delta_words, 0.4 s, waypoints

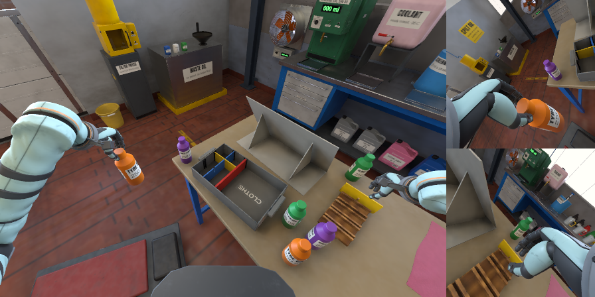R 466 472 266, -12 99 9, 61 0 80, 24, tips 12 21 104, 18 57 105, 3 57 105. L -309 372 337, 0 100 0, 9 0 -100, 21, tips 12 -23 104, 17 -58 105, 3 -55 105. Base. Head 0 45. Camera 1504, 0 72 69, 100 0 0

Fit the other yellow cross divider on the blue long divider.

R right 77 down 43 away 33 tipaway 1 cw 12 tipleft 1 open 1t500500500i499500500m500500500 L up 1 close 15t502478492i500519493m501505498 B500500500
